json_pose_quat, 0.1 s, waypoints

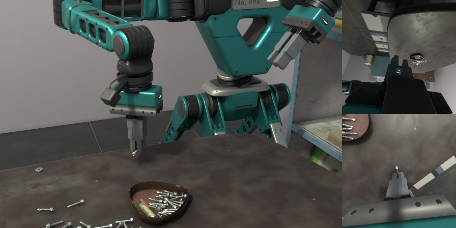R 412 -442 37, 0 0 -100, -56 -83 0, 2. L 420 -131 186, 0 -65 -76, 100 -5 4, 16. Camera 1130 -619 404, -88 30 -38, 33 94 -1
{"right": {"position": [0.412, -0.442, 0.037], "rotation": [0.001, -0.956, 0.293, 0.000], "gripper": 0.002}, "left": {"position": [0.420, -0.131, 0.186], "rotation": [0.250, 0.686, 0.641, -0.236], "gripper": 0.016}}

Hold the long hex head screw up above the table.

{"right": {"position": [0.416, -0.422, 0.079], "rotation": [0.008, -1.000, 0.024, -0.001], "gripper": 0.000}, "left": {"position": [0.422, -0.166, 0.186], "rotation": [0.245, 0.489, 0.748, -0.376]}}
